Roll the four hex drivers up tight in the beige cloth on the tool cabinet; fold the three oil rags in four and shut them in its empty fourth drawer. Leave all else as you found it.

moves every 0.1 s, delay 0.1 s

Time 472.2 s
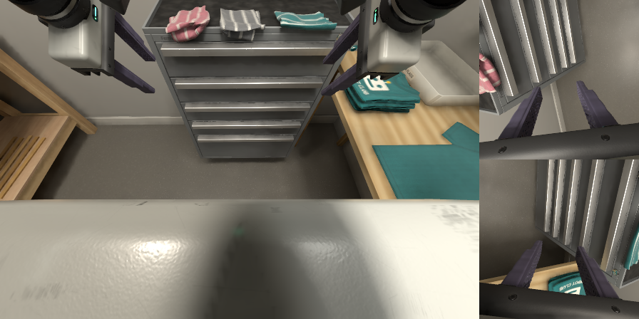C562 R550559334501587550503450587059e619514277 L448559335502587550497550414061e380503267 E500562

R500518500e500519500 L500518500e500519500
R500519500e500519500 L500519500e500519500
R500519500e500519500 L500519500e500519500
R500518500e500518500 L500518500e500519500
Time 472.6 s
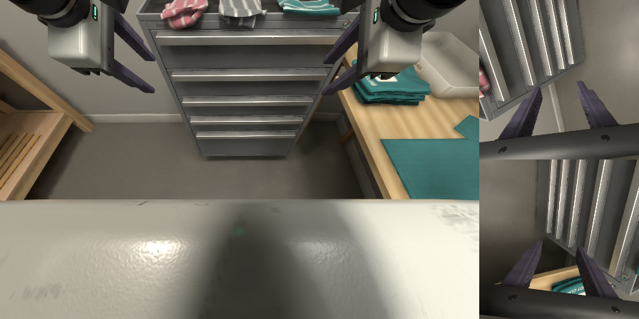C562 R550559334501587550504450587059e619514277 L448559335502587550497550414061e380503267 E500562

R500514500e500516499 L500514500e501517499
R500509500e499512500 L500509500e501512499
hold
L500501500
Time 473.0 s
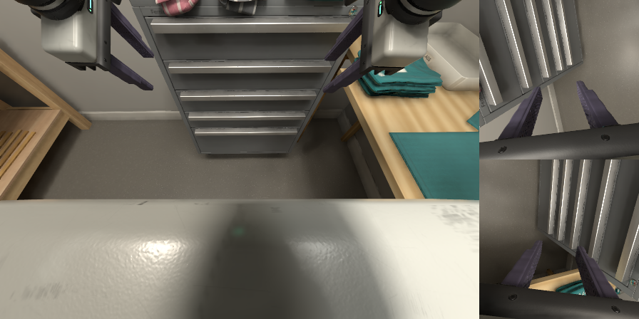C562 R550557334502587550504450587059e619513276 L448557335502587550497550414061e380502267 E500562

hold
hold
hold
L500507501502500500500
